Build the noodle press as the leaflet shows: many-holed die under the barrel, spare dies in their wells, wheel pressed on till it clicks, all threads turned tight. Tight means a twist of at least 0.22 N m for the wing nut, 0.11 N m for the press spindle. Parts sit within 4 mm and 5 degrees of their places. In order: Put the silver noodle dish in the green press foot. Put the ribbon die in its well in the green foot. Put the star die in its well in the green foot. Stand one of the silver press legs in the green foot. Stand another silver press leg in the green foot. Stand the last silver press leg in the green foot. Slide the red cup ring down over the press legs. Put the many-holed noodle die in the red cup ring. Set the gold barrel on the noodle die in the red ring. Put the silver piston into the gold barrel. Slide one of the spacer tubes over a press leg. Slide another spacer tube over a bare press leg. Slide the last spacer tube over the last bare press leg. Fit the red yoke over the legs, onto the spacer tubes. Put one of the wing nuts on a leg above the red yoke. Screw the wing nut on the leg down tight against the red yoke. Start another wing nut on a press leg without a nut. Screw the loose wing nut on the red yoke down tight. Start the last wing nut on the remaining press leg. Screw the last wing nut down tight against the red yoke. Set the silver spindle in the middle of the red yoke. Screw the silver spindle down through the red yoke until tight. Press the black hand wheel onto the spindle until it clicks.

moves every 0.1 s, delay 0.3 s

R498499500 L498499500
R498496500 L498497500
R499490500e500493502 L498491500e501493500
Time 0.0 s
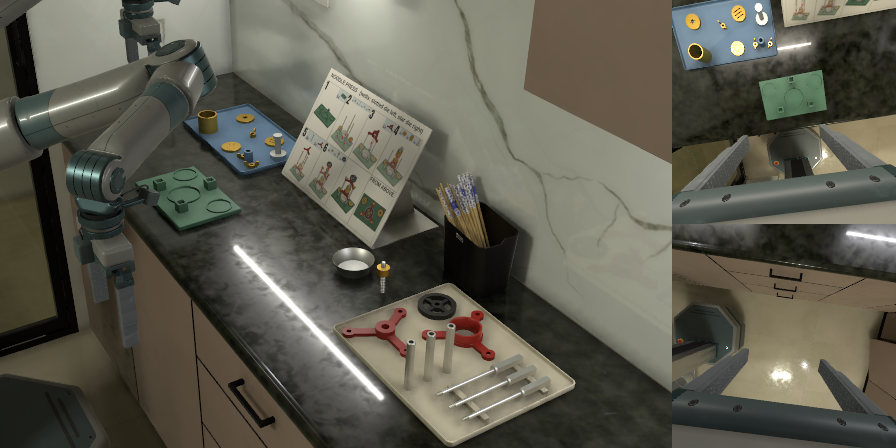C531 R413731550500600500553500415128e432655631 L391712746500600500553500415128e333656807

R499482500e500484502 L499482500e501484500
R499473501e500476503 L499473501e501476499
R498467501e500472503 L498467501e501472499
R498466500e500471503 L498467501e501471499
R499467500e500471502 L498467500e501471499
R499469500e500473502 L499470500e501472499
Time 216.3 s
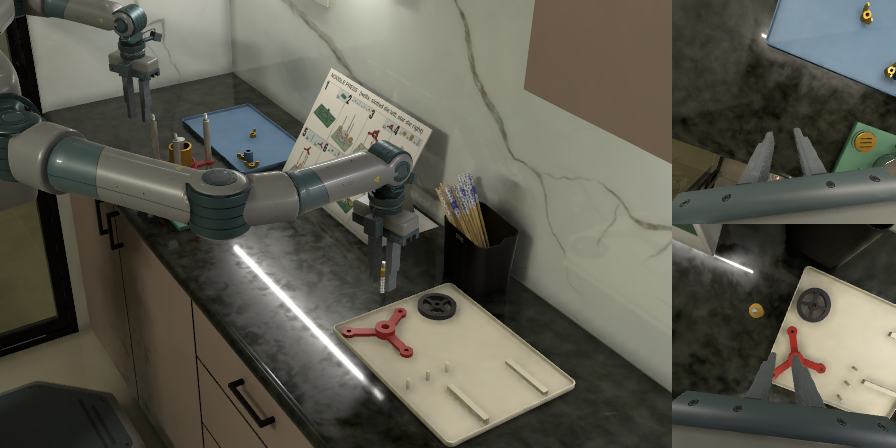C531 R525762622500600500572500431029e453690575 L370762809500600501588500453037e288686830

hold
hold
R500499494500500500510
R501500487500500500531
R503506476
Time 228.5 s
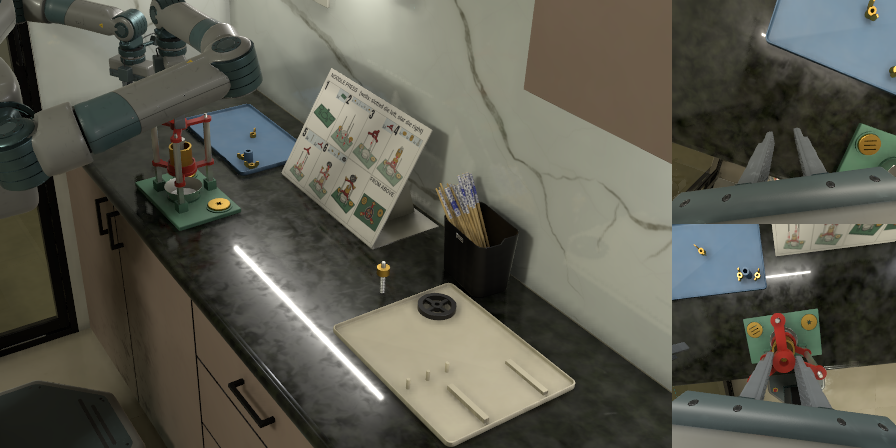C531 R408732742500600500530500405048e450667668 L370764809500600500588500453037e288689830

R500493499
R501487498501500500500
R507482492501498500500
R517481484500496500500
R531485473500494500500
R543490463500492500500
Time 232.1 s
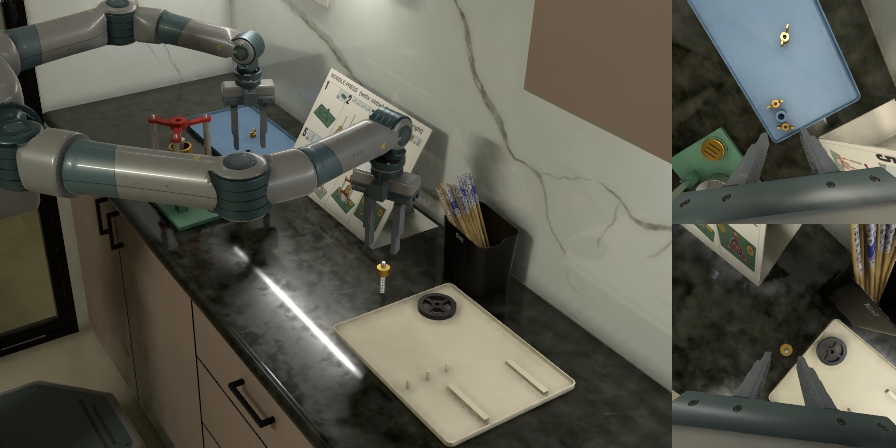C531 R526757647499600500589501454047e460690593 L446769784499600500598501521057e363693804

L499501500500500500500
hold
R498499501
hold
hold
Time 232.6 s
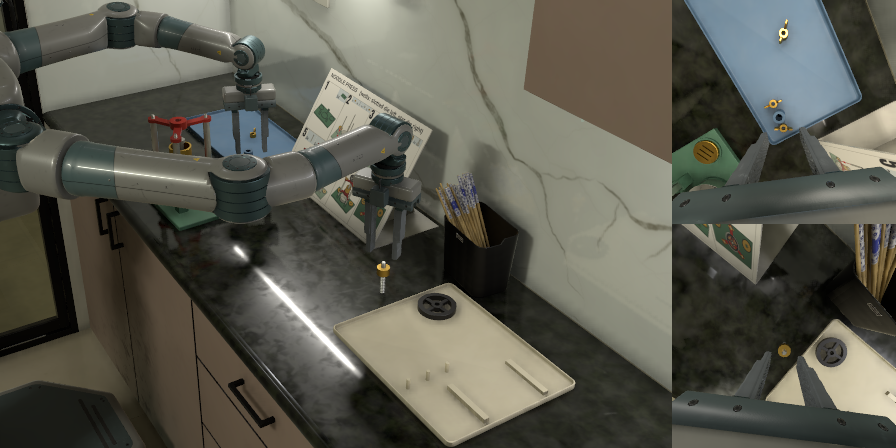C531 R527759647499600500589501454047e460691593 L446771784500600500598500521057e363694803

hold
hold
hold
R498498502
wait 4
R498498500 L497504504500500500494
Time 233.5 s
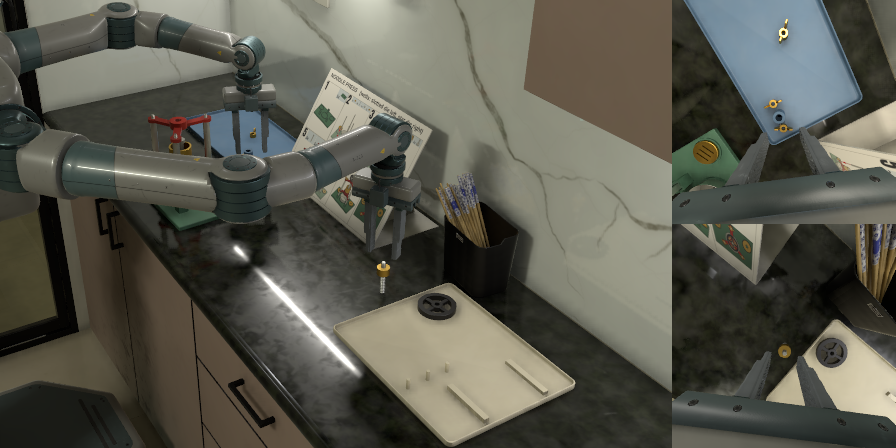C531 R526759647500600500589501454047e460691593 L446772784500600500598500521057e363694803

L495511507500500500491
L494521509
L495528507
L496526505
L497520502
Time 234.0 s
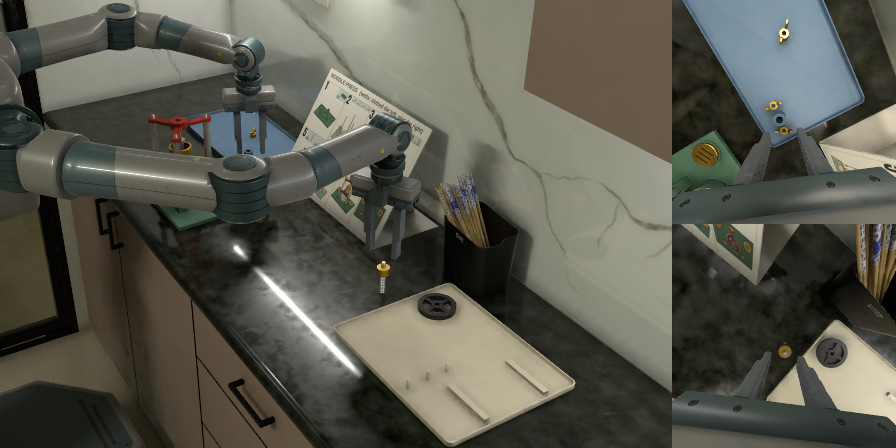C531 R526759647500600500589501454047e460691593 L446774785500600500598500521048e363695804

L498511501
hold
hold
hold
L499500500500500500460
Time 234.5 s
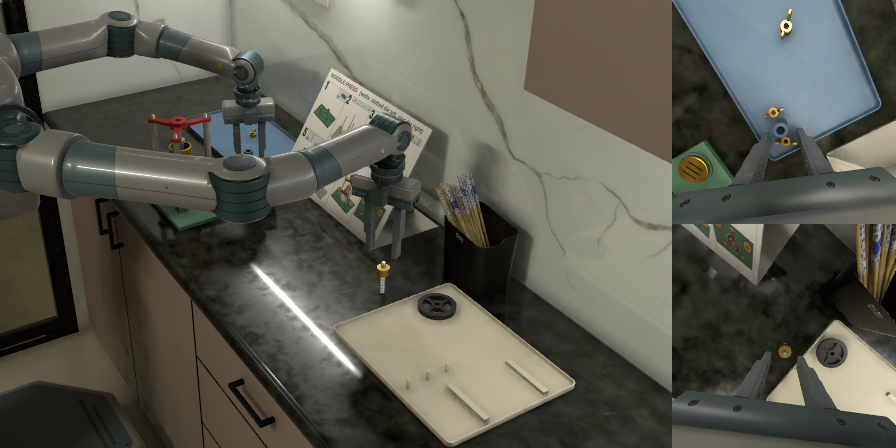C531 R526759647500600500589501454047e460691593 L445782787500600500598500521048e362700804

L499500500500500500460
L499499500500500500461
hold
L498499500
hold
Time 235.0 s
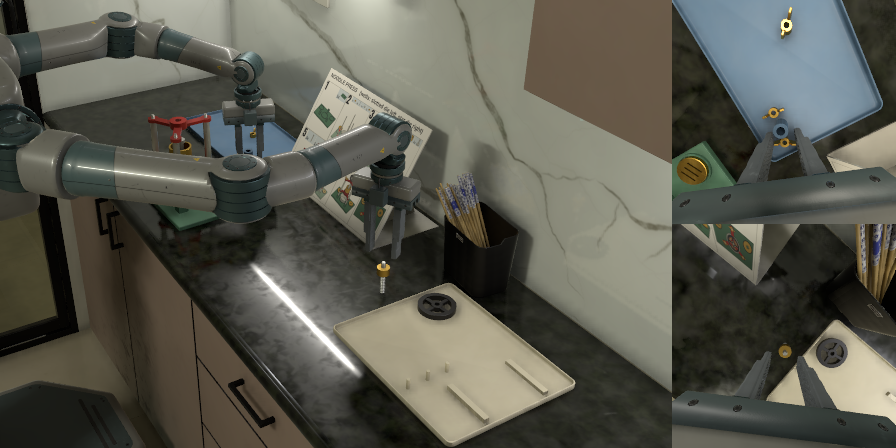C531 R526759647500600500589501454047e460691593 L445783787500600500598500521038e362700804

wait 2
L499492500
L499484500
L499470500
L499461499
L505460494500495500500e507477494
L511464486500490500500
